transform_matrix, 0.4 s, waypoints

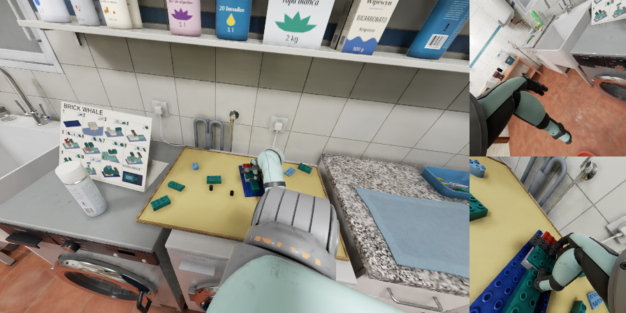R 192 -646 890, 6 0 -100, 50 -87 3, 17, tips 14 19 91, 14 58 91, 5 37 54. L 541 148 1095, 0 0 -100, -100 0 0, 81, tips 13 10 103, 18 -89 104, 3 -90 105. Base. Head -66 36. Camera 69 -81 1431, 28 -74 -61, -91 -41 7
right matrix: 0.865 0.498 0.062 0.192 0.499 -0.867 0.005 -0.646 0.056 0.026 -0.998 0.890; gripper: 0.017; thumb: 0.014 0.019 0.091; index: 0.014 0.058 0.091; middle: 0.005 0.037 0.054
left matrix: 0.000 -1.000 -0.002 0.541 -1.000 0.000 0.001 0.148 -0.001 0.002 -1.000 1.095; gripper: 0.081; thumb: 0.013 0.010 0.103; index: 0.018 -0.089 0.104; middle: 0.003 -0.090 0.105
base: 0.000 0.000 0.000
head: -1.150 0.629

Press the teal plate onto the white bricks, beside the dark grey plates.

right matrix: 0.865 0.498 0.063 0.192 0.499 -0.867 0.005 -0.646 0.057 0.027 -0.998 0.892; gripper: 0.023; thumb: 0.014 0.015 0.091; index: 0.014 0.063 0.091
left matrix: 0.000 -1.000 -0.002 0.540 -1.000 0.000 0.002 0.148 -0.002 0.002 -1.000 1.095
